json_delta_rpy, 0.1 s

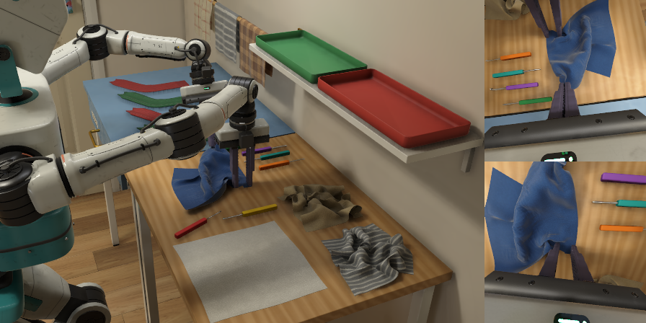R 575 -17 794, 1 1 -100, 99 -11 1, 27. L 559 154 830, 1 -40 -91, -100 0 -1, 2. Base. Camera 96 -1138 1554, 34 80 -50, 92 -39 0

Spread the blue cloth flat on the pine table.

{"right": {"position": {"x": 0.1, "y": 0.1, "z": 0.8}, "rotation": {"roll": 0.0, "pitch": -0.3, "yaw": 0.0}, "grip": 0.18}, "left": {"grip": 0.02}}
